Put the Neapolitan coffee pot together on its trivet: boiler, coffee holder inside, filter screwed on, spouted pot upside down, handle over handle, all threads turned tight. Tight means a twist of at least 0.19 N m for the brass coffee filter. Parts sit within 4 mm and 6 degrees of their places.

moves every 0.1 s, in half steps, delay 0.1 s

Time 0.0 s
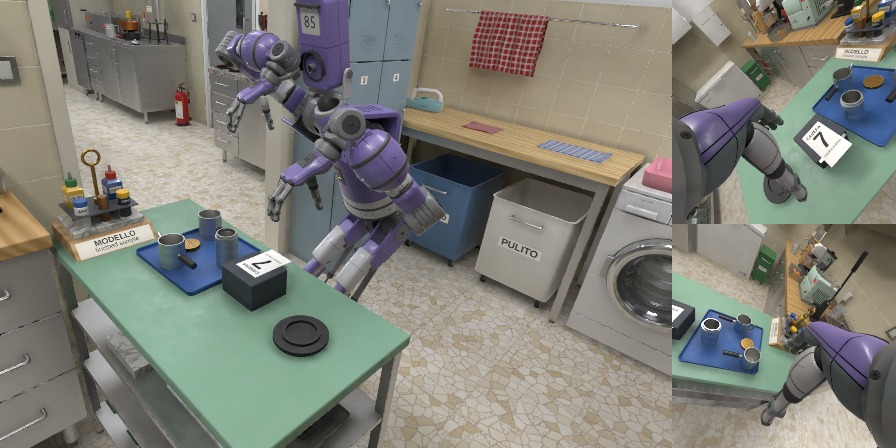C527 R446585568500600500412500452096t515488623i521606624m504606625r487607622e419542638 L487605476500600500588500548096t515512623i521394624m504394625r487393622e562608493

hold
R500496500 L500496500
R500484500e491502491 L500484500e500486500
R502470500e488498486 L500470500e500472500
R502460500500500502500e492486487 L500458500500500502500e502460500
R502450500e497478491 L502448500e502450498
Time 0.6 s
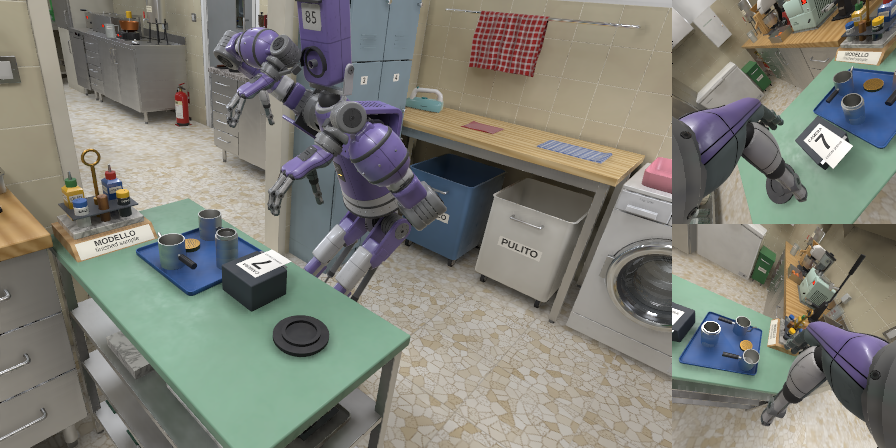C527 R447580568500600500412500452096t515488623i521606624m504606625r487607622e418541637 L487601476500600500588500548096t515512623i521394624m504394625r487393622e562605493

R502450500e501474496 L502450500e502452498
R500460500e500472498 L500460500e502458500
R500460500e502470500 L500460500e504458503
R500460500e504468503 L500460500e506458503
R502462502498500502500e504468503 L500462502498500502500e505460505
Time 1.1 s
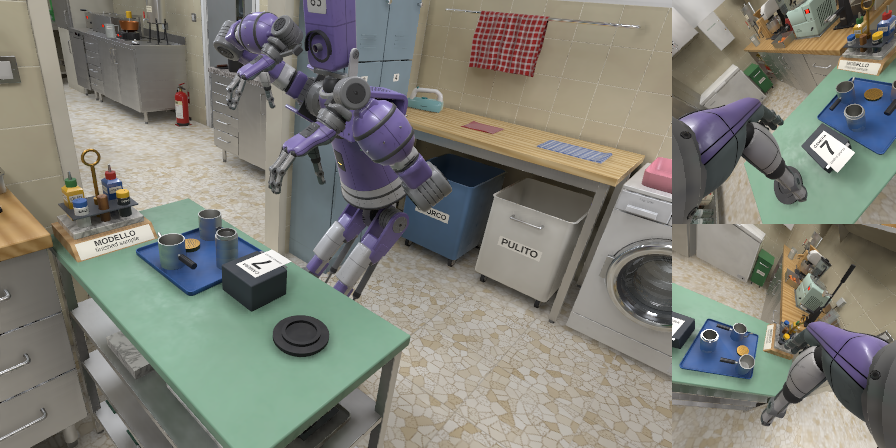C527 R447568568499600500412499452096t515488623i521606624m504606625r487607622e419534635 L487588476499600500588501548096t515512623i521394624m504394625r487393622e562592493

R502458502e505464505 L500458502e507456505
R502452500e509458506 L502452500e508446503
R500462500e509464506 L502462500e507452505
R500460500e511462508 L500458500e509450506
R500458500e513460510 L500456500e511444506
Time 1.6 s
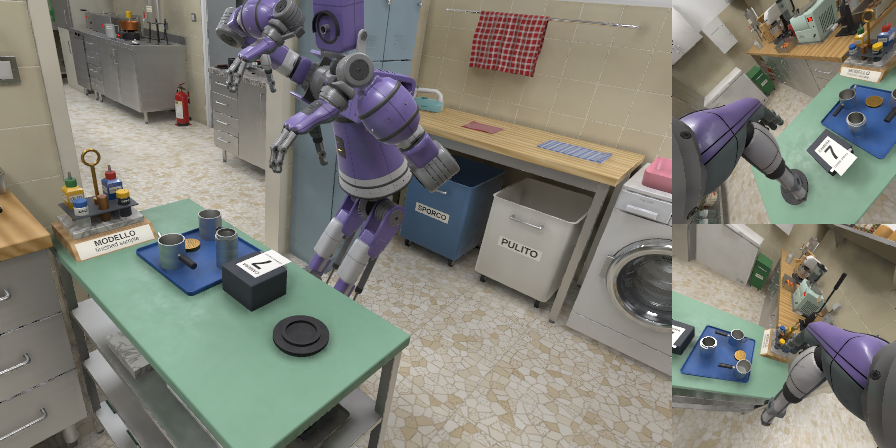C527 R447556569498600499412498452096t515488623i521606624m504606625r487607622e420524637 L487576477498600499588502548096t515512623i521394624m504394625r487393622e564579494

R498460500e515464510 L500460500e513442506
R498470500500500498500e514470512 L498470500500500498500e515446508
R496484497502500498500e512482512 L498486498e515456508
R494502497502500498500e503500505 L496502497502500498500e509480506
R494506497500500498500
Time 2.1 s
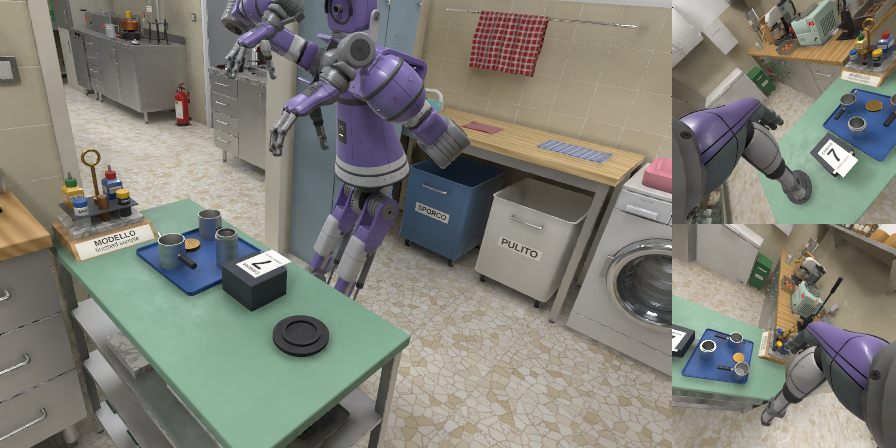C527 R447549568499600500412499452096t515488623i521606624m504606625r487607622e424515640 L487569477500600499588501548096t515512623i521394624m504394625r487393622e568565496

R498502500 L498502500
hold
hold
hold
B500502501
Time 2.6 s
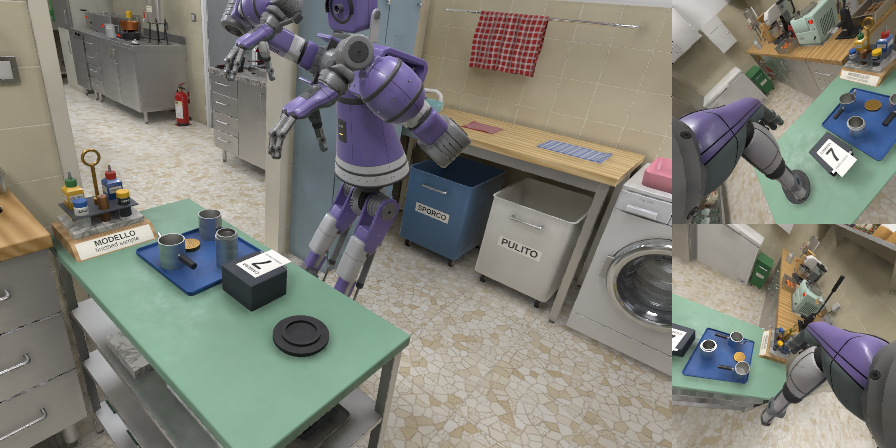C527 R446549568500600500412500452096t515488623i521606624m504606625r487607622e424517640 L486570477500600500588500548096t515512623i521394624m504394625r487393622e568565496

B500504503
B501507505
B501510507
B501514508
B501517510
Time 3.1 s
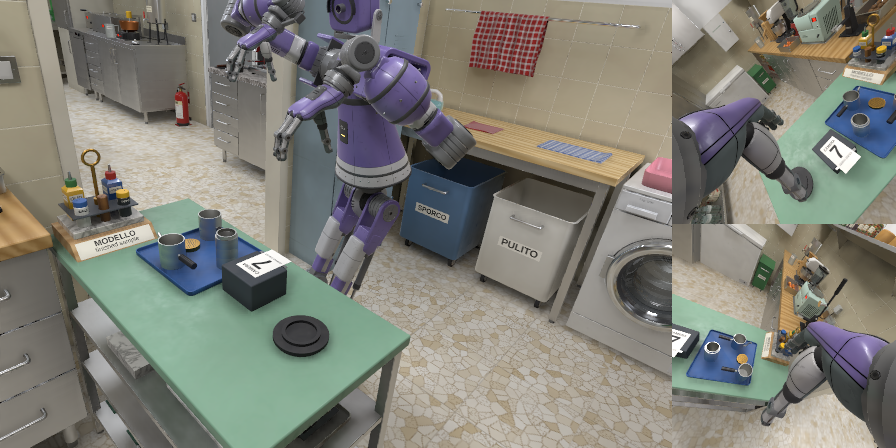C527 R448549564500600500413500450096t515488623i521606624m504606625r487607622e424517636 L490569473500600500587500550096t515512623i521394624m504394625r487393622e571564494

B501519513
B502521514
B502525516
B502527517
B502529519
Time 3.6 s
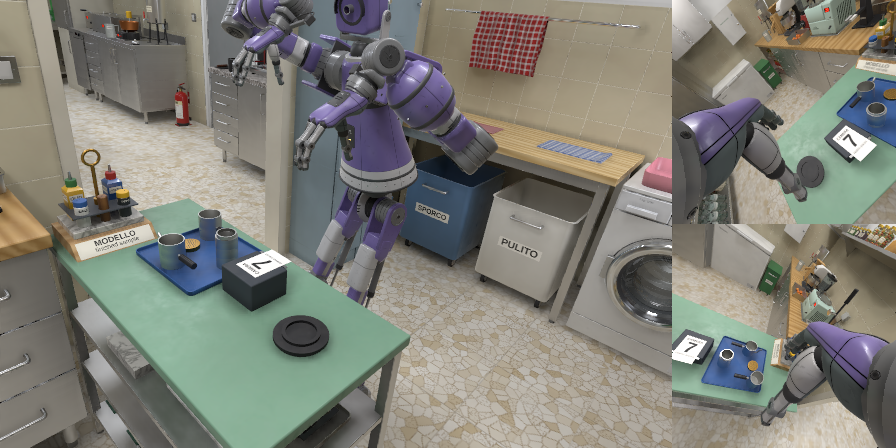C527 R456549550500600500416500446096t515488623i521606624m504606625r487607622e428517622 L502569461500600500584500554096t515512623i521394624m504394625r487393622e581565487

B502531520
B502533521
B502534522
B502536524
L502500498 B502537525
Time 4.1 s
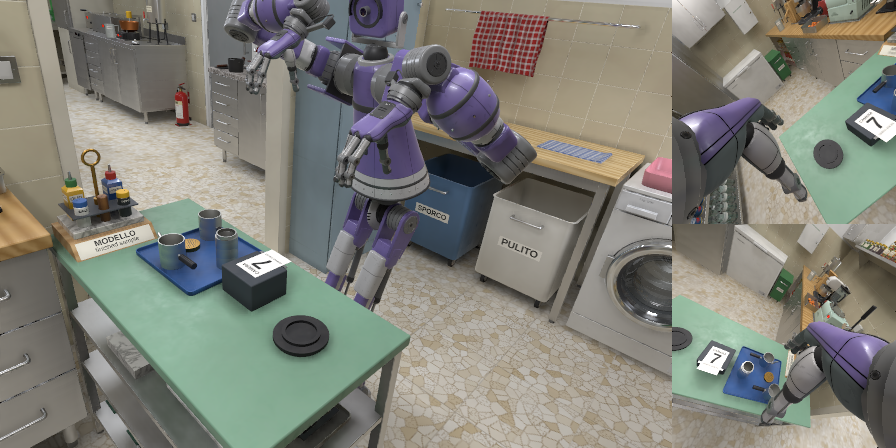C527 R469549529500600500420500439096t515488623i521606624m504606625r487607622e435517599 L522569444500600500580500561096t515512623i521394624m504394625r487393622e598565476

B503539526
B503539525
B502540526
B502540526
B503541527
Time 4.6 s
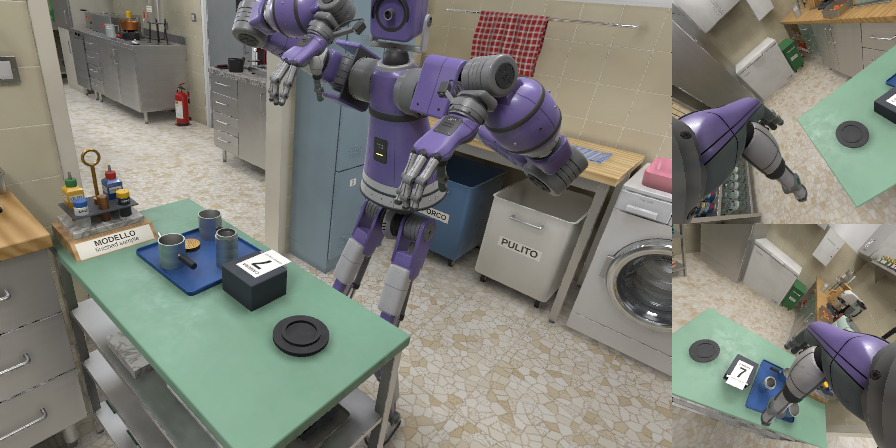C527 R486549505500600500427500432096t515488623i521606624m504606625r487607622e446517572 L547569426500600500573500568096t515512623i521394624m504394625r487393622e620565465

B503541526
B502540526
B502540526
B502538525
B502536523
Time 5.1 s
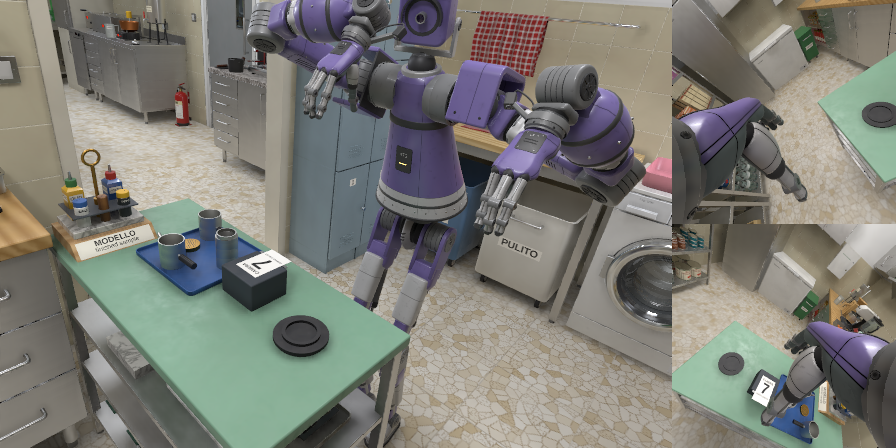C527 R507549483500600500434500425096t515488623i521606624m504606625r487607622e460517545 L576569410500600500566500575096t515512623i521394624m504394625r487393622e644565456

B503535523
B503535523
B502533522
B502531520
B502528518
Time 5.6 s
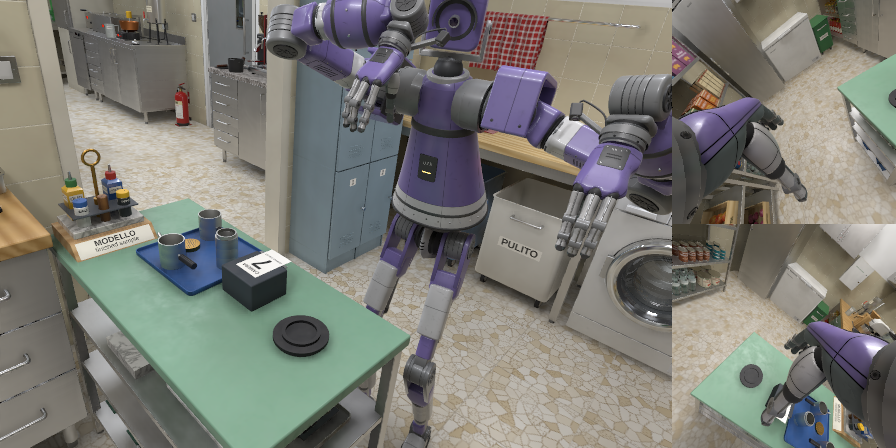C527 R526549465500600500440500420096t515488623i521606624m504606625r487607622e475517523 L601570398500600500560500580096t515512623i521394624m504394625r487393622e665565450

B502526516
B501524515
B501521514
B501519513
B502516511
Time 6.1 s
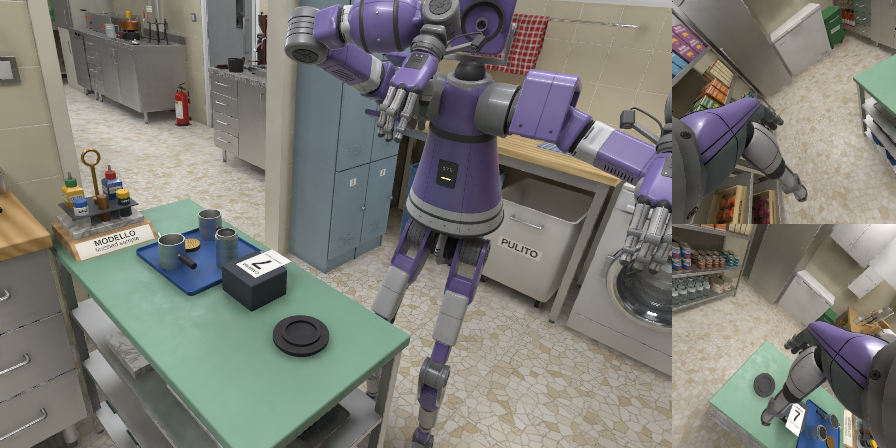C527 R541549454500600500445500417096t515488623i521606624m504606625r487607622e486517508 L619569391500600500555500583096t515512623i521394624m504394625r487393622e681565447

B501513508
B501510506
B501507504
B500504503
hold
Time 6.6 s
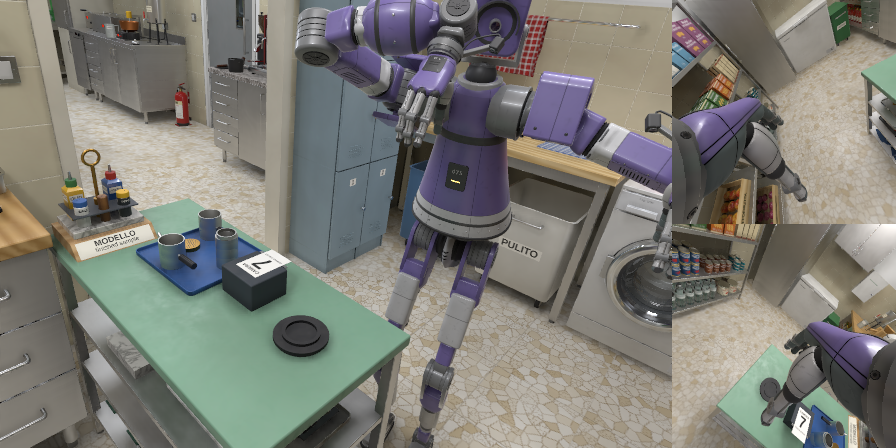C527 R547549449500600500447500415096t515488623i521606624m504606625r487607622e492516501 L627569389500600500553500585096t515512623i521394624m504394625r487393622e688565445

hold
hold
hold
hold
hold
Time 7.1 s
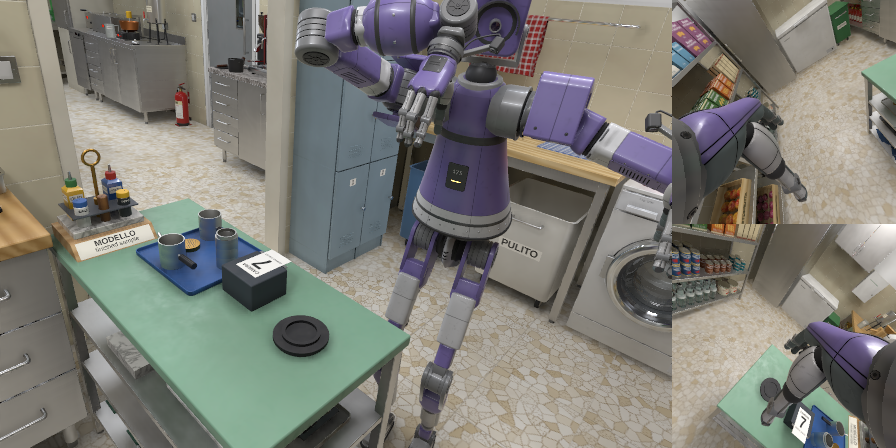C527 R547549449500600500447500415096t515488623i521606624m504606625r487607622e492516501 L627569389500600500553500585096t515512623i521394624m504394625r487393622e689565446

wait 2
Rr500499500
Ri501500500m501500500r500482501
Ri502500500r501452490
Ri502500500m502500500r502438461
Rr502458450
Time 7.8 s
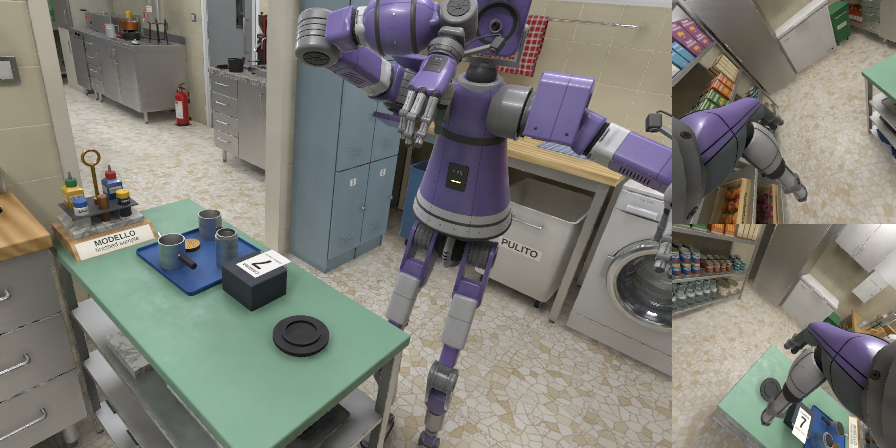C527 R547549449500600500447500415096t515488623i522605624m505606625r488583621e492516501 L627569389500600500553500585096t515512623i521394624m504394625r487393622e689565446

Rr502484463
Rr501498481
Rr500500492
R498502500t500502501i500495501m500498500 L498500500t500498501i500502501m500502500r500502500
R476510498500508500500t500507501i500492501m500492500e491492519 L486498502503500505500t500493501i500507501m500508500r500508500
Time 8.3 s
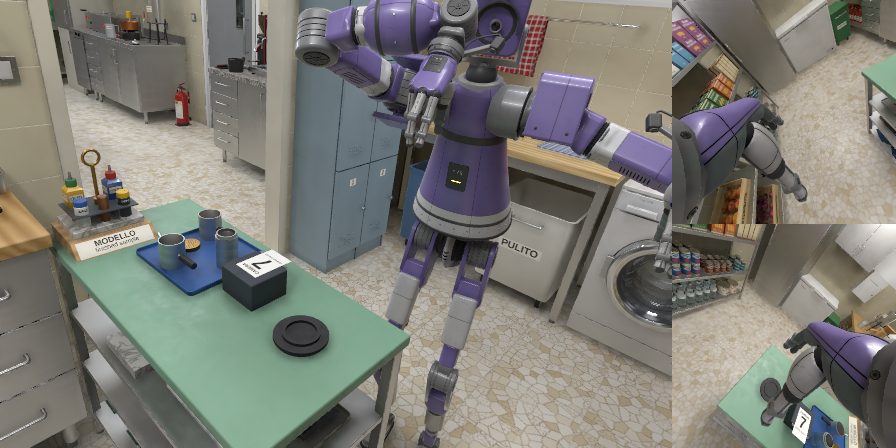C527 R547549449500600500447500415096t515488623i523606624m506606625r490540568e492516501 L627569389500600500553500585096t515512623i521394624m504394625r487393622e689565446

R448520496500518500500t500511501i500493501m500488500e481482540 L467498505507502509500t500493501i500508501m500501500r500506500
R422532496500528500500t500507501i501495500m500495500e475476557 L440514511512504516500t500490502i500506501m500504500r500507500
R405540499500534500500t500505500i501496500m500495500e472484558 L419536513517504521500t500498500i500501500m500502500r500501500
R398542502500536500500t500508501i500496500m500496500r500500499e468508550 L409550514519504523500t500497500i500503500m500505500r500505500
R398548506500538500500t500501500i500499500m500499500e463530541 L406556515518504525500m500505500r500503500
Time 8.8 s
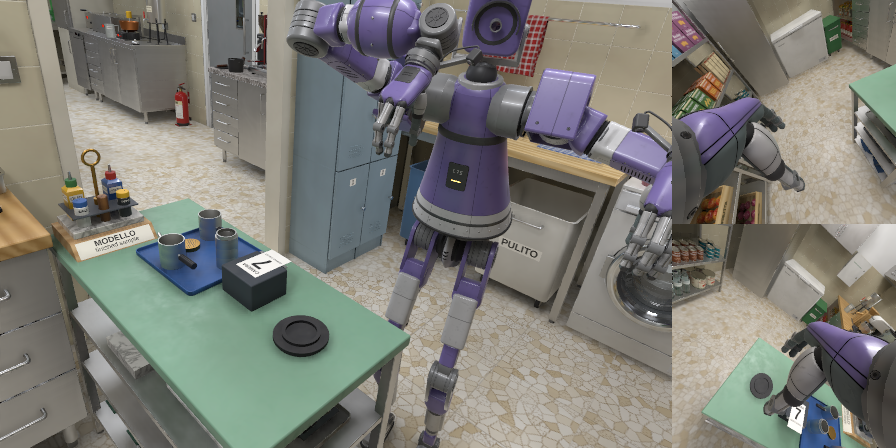C527 R532556449500600500432500427082t515498625i524595626m506596625r490540567e487513511 L615573391489599508555499584085t515502625i521403626m504400625r488402622e687563443

R397548512500542500500t500499500m500499500 L406560519518504525500i500501500m500501500r500503500
R396552518500544500500 L405566521518504525500t500484501i500508501m500505500
R399550522500544502500 L407564522518504525500t499500500i500501500m500502500
R403550525500542502500 L411566522519504523500t500495500i500503500m500503500
R404552529500542502500 L413568525519504523500t500508499i500496499m500499500
